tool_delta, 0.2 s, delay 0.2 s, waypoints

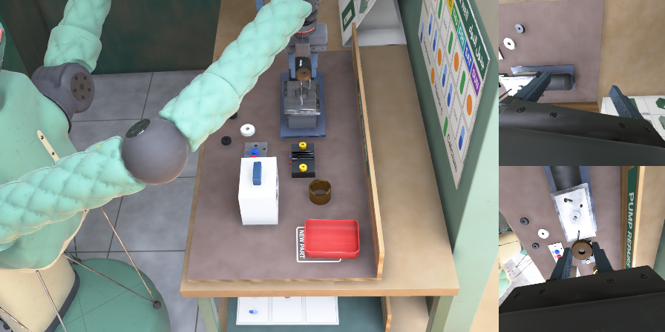R 46 914 1149, 0 100 0, 100 0 -5, 38. L -31 888 1423, 0 100 0, 31 0 95, 110. Camera 1125, -7 73 68, 100 9 0

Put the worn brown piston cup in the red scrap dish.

R401515520500500500494 L500500500500500500500
